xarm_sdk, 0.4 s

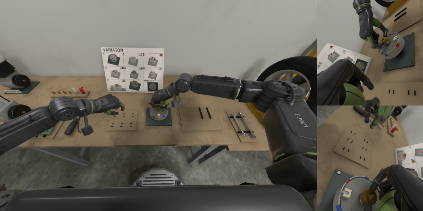R 468 -7 866, 3 0 -100, 25 97 1, 14, tips 17 26 107, 18 66 108, 6 45 63, -10 42 56, -22 42 51. L 416 197 909, 30 -8 -95, -54 80 -24, 8, tips 15 -31 124, 15 -63 125, 6 -44 74, -10 -40 66, -21 -39 60. Base. Head -1 51. Camera 98 0 1352, 62 -1 -78, -2 -100 0
right.set_servo_cartesian([467.7, -7.1, 866.0, 179.5, 1.6, 165.6])
right.set_gripper_position(123)
right.move_thumb(17.4, 26.5, 106.6)
right.move_index(17.9, 65.9, 108.2)
right.move_middle(6.4, 44.9, 62.9)
right.move_ring(-10.4, 42.3, 55.9)
right.move_little(-22.1, 42.1, 50.9)
left.set_servo_cartesian([416.0, 196.9, 909.0, -165.6, 11.5, -143.0])
left.set_gripper_position(68)
left.move_thumb(14.9, -30.7, 124.3)
left.move_index(15.2, -63.0, 124.9)
left.move_middle(6.3, -43.8, 74.1)
left.move_ring(-10.1, -40.0, 66.0)
left.move_little(-21.4, -39.3, 59.7)
base.move(0.0, 0.0, 0.0)
head.move(-0.9, 51.4)

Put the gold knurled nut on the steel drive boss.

right.set_servo_cartesian([467.2, -8.1, 873.1, 180.0, 0.1, 165.6])
right.set_gripper_position(133)
right.move_thumb(17.3, 24.5, 106.8)
right.move_index(17.7, 68.0, 108.3)
right.move_middle(6.4, 44.9, 62.8)
right.move_ring(-10.6, 42.5, 55.7)
right.move_little(-21.5, 41.6, 51.2)
left.set_servo_cartesian([415.9, 196.8, 909.1, -165.7, 11.5, -143.0])
left.set_gripper_position(69)
left.move_thumb(15.0, -30.8, 124.4)
left.move_index(15.4, -64.3, 125.8)
left.move_middle(6.3, -43.7, 74.1)
left.move_ring(-10.2, -40.2, 65.6)
left.move_little(-21.1, -39.4, 59.7)
base.move(-0.1, -0.2, 0.0)
